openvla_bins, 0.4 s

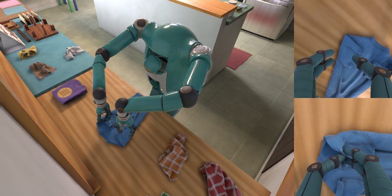R -270 141 1132, -3 70 71, 65 -52 55, 0, tips 0 -4 141, 12 8 145, -12 7 145. L -121 193 997, -3 68 74, -97 -19 14, 40, tips 0 29 145, 12 -28 147, -12 -28 147. Base. Camera 1761, 0 -67 -74

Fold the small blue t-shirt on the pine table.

128 128 128 128 128 128 0 128 128 128 128 128 128 128 128 128 116 135 135 127 92 91 85 128 129 128 128 128 128 128 127 128 128 128 128
